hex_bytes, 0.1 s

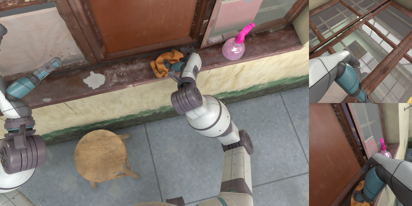R 83 906 474, -48 61 63, 79 -1 61, 44, tips 21 13 153, 21 102 154, 9 54 92. L -302 529 298, 46 -8 88, 85 31 -42, 119, tips 21 13 152, 30 -130 154, 6 -130 154. Camera 1880, 0 96 29, 100 0 0

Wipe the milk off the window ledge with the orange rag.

7DB7F5872800800800A118008008008008008008008008007FF7FB7FB800800800000800800800800800800800800800
